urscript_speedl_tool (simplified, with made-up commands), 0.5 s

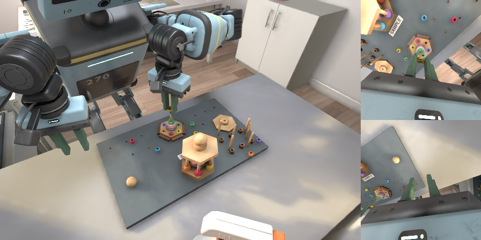R -238 365 277, 0 100 0, -95 0 -31, 30. L -30 408 464, 0 100 0, -85 0 53, 19. Base. Camera 531, 0 71 71, 100 -1 0

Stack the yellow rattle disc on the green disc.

right: speedl(in_tool([0.000, 0.000, 0.000, 0.00, 0.00, 0.00]), a=5)
right: rq_move(185)
left: speedl(in_tool([0.000, 0.002, 0.085, 0.00, 0.00, 0.00]), a=5)
left: rq_move(225)
set_base([0.000, 0.000, 0.000])
